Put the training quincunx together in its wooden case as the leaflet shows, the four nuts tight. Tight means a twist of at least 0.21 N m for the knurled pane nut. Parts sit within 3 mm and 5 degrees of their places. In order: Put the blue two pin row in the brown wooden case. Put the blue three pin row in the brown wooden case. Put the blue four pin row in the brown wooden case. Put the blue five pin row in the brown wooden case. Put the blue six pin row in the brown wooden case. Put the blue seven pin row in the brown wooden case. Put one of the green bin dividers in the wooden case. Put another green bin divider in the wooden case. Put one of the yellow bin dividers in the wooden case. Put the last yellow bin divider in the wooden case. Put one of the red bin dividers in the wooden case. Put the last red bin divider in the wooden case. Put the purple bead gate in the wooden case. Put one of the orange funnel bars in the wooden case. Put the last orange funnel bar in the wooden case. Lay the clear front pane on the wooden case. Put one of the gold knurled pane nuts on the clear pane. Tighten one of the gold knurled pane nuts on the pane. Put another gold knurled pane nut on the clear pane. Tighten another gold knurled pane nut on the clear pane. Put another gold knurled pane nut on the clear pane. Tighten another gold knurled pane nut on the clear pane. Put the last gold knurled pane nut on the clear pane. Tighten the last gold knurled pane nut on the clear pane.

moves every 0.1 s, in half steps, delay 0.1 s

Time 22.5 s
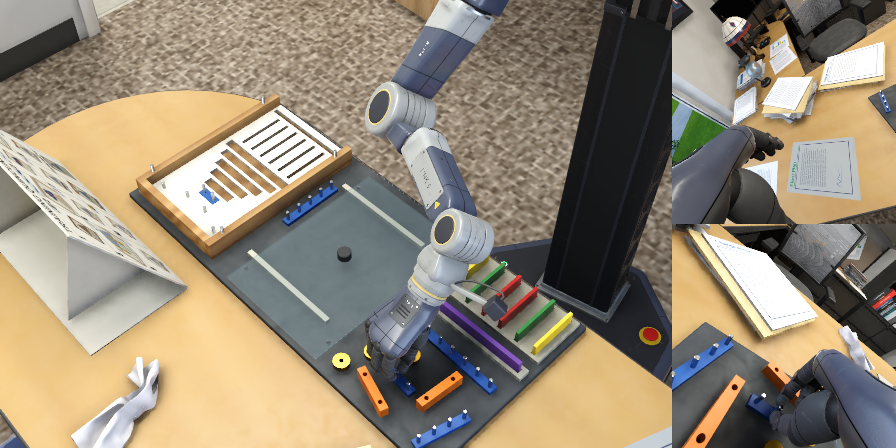C549 R512788422494600495422492438000t515538625i516557625m507544575r490540566l479539560e517747518 L624694407500600500558500582096t515512623i521394624m504394625r487393622l472396602e689702428

Rt500503499i500498499m500500499
Rt501507497i501495497m500500497r500500498l500500498
Rt501509498i501495498r500500497
Rm500500497l501500497
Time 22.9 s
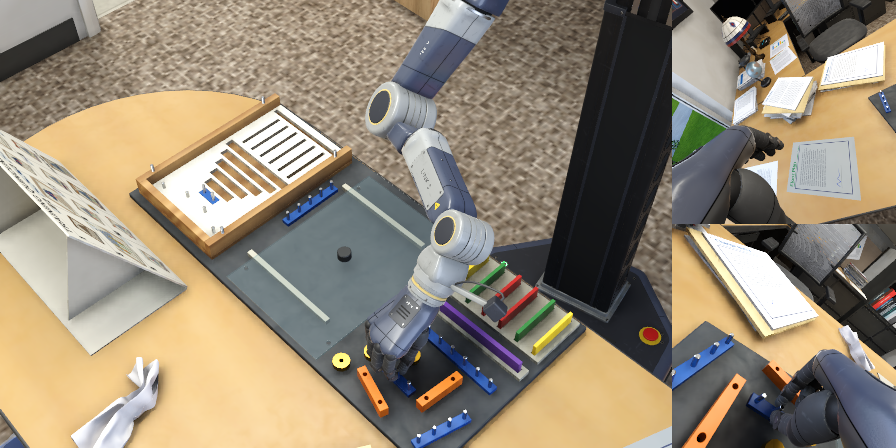C549 R512788422494600495422492438000t515538624i516556625m507544573r490540566l479539559e517747518 L624694407500600500558500582096t515512623i521394624m504394625r487393622l472396602e689702428

R500496503m500500497r500500497
R500488503t501506498i501494498m500500497r500500497l501501498
R499478501i501493498m500500497l500500498
R499460501m500500497r500500497l500500498e488486490
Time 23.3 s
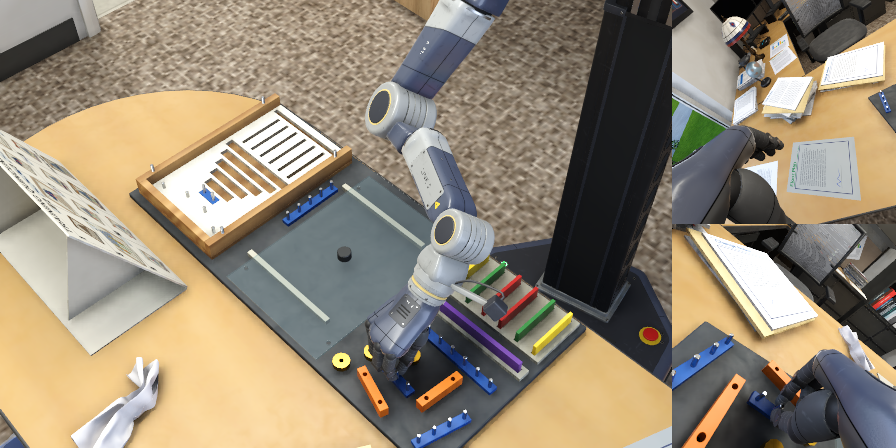C549 R512787422494600495422492438000t515540624i516557625m507544570r490540562l479539556e517747518 L624694407500600500558500582096t515512623i521394624m504394625r487393622l472396602e689702428

R500444503e483482488
R494438511m500500497r500501498l500501498e485484493
R487442518e484490501
R475452532e484498518
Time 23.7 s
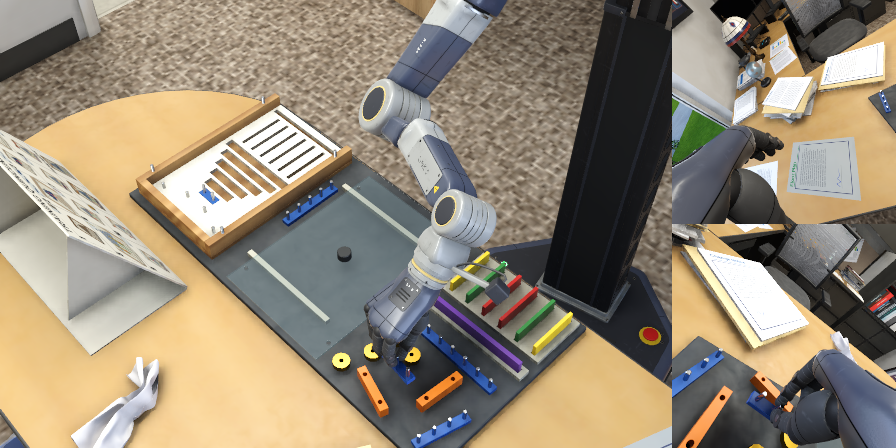C549 R512778422494600494422491438000t515539624i516556625m507544567r490540559l479540554e514744517 L624694407500600500558500582096t515512623i521394624m504394625r487393622l472396602e689702428

R463464549r500501499l500501499e485506536
R447478569e490516562
R437490585501498501500e497522581
R431496593e505524589
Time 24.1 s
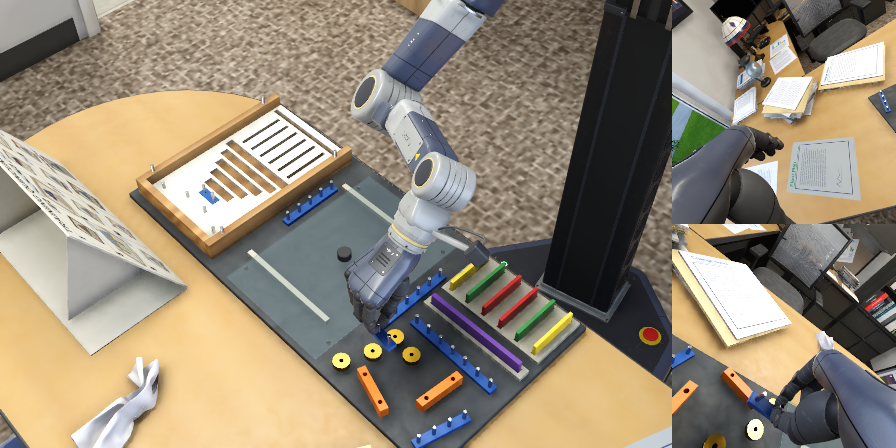C549 R503768433494600494422491438000t515539624i516556625m507544565r490542558l478541552e511745526 L624694407500600501558500582096t515512623i521394624m504394625r487393622l472396602e689702428

R428498596500498500500e516524590
R427500597e523520585
R426500596500498500500e528516578
R426500596e529512569
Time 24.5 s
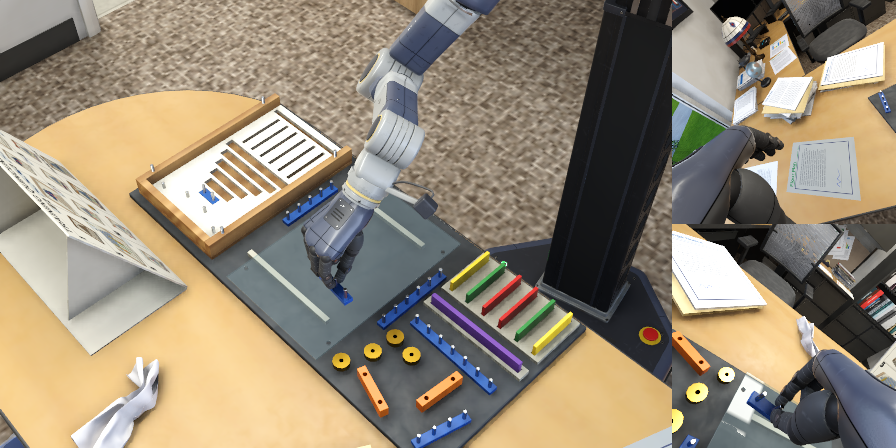C549 R487768454493600494423491437000t515539624i516556625m507544565r490542558l478541552e515751546 L624694407500600500558500582096t515512623i521394624m504394625r487393622l472396602e689702428

R427500597500498500500e528508562
R428498596
R427498597503498500500
R427500597503498500500
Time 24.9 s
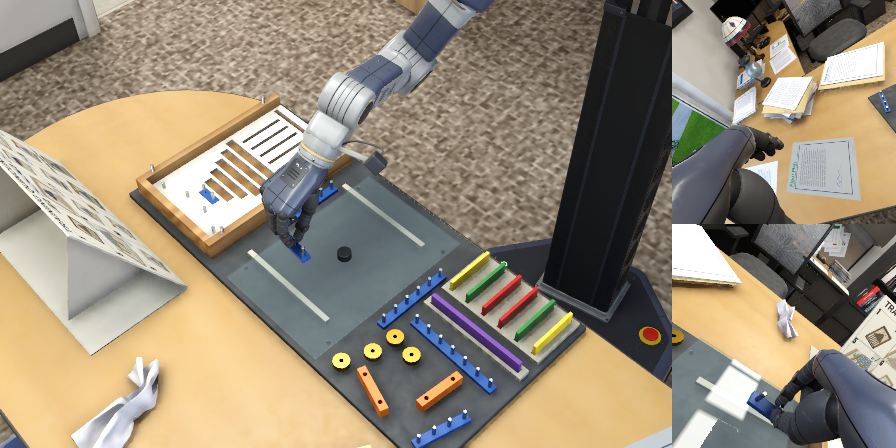C549 R471768475493600494424491436000t515539624i516556625m507544565r490542558l478541552e522753560 L624694407500600500558500582096t515512623i521394624m504394625r487393622l472396602e689703428

R427500597500498500500e507488545
R427500594e499482545
R430500592500498500500
R440504582
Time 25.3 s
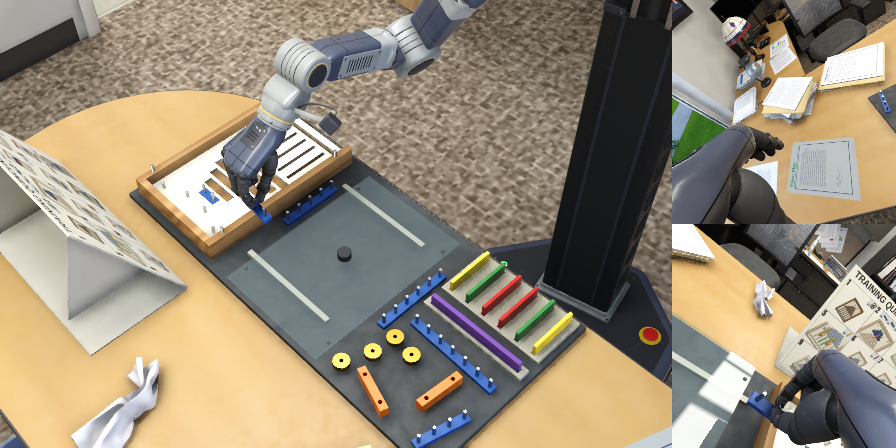C549 R454768496493600494425491434000t515539624i516556625m507544565r490542558l478541552e523751570 L624694407500600500558500582096t515512623i521394624m504394625r487393622l472396602e689702428

R450508570500498500500
R462514550
R475520535
R487520521
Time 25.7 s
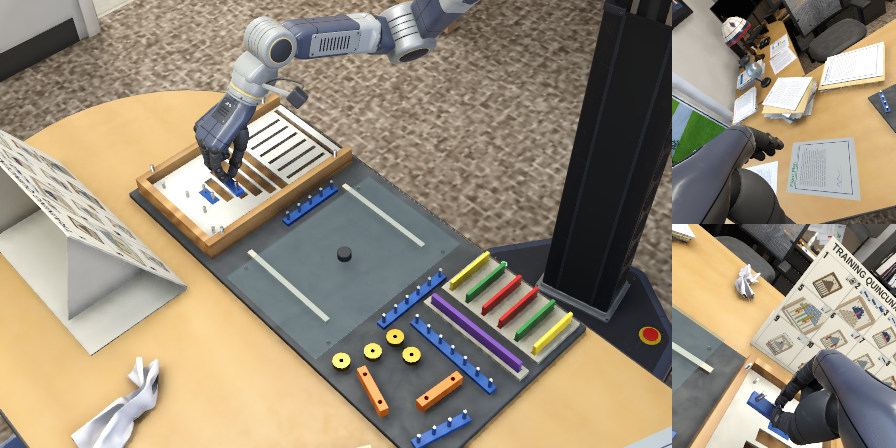C549 R443770511494600494426492433000t515539624i516556625m507544565r490542558l478541552e523748575 L624694407500600500558500582096t515512623i521394624m504394625r487393622l472396602e689703428

R496516510
R500510503
R500504500
hold
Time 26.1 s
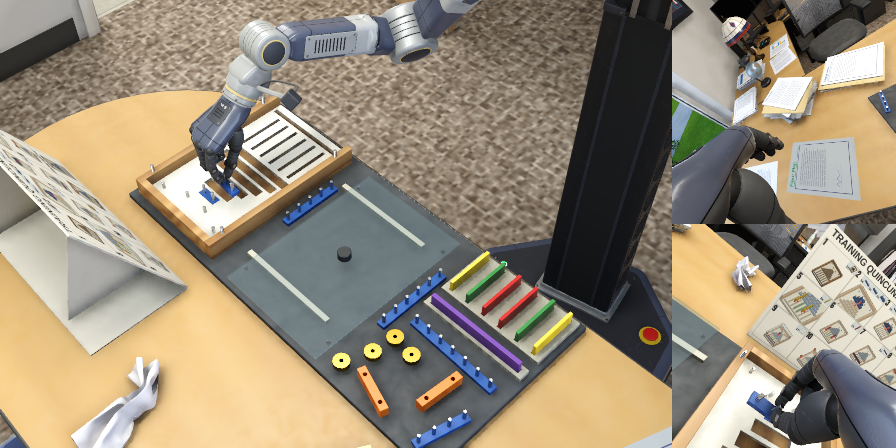C549 R441774514494600494426491433000t515539624i516556625m507544565r490542558l478541552e524749575 L624694407500600500558500582096t515512623i521394624m504394625r487393622l472396602e689702428

R501500501500498500500
hold
hold
hold
